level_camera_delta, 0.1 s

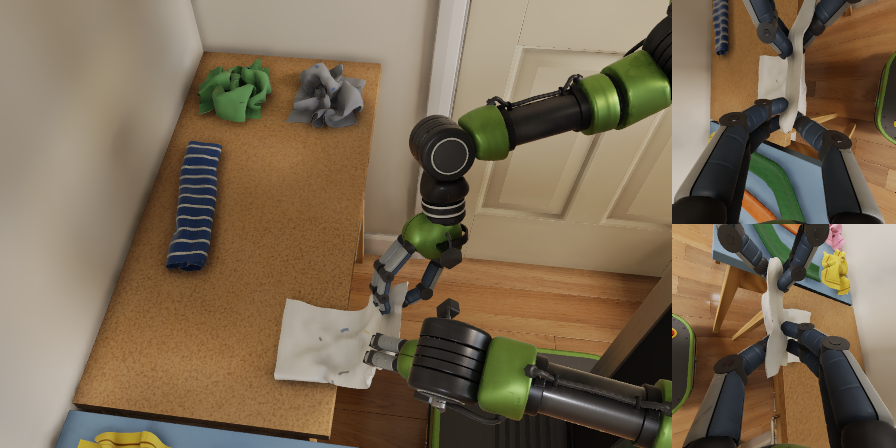R 51 830 438, -56 62 -55, -78 -61 11, 0, tips 0 -9 146, 12 5 147, -12 7 148. L 39 830 356, -51 73 46, 78 61 -11, 0, tips 0 7 147, 12 -4 147, -12 -5 148. Base. Camera 1697, -2 82 57, 100 3 0

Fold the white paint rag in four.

R476493503500501489500t500525487i500482491m500480490 L476492503500501489500t500475486i500518491m500521489 B500500500
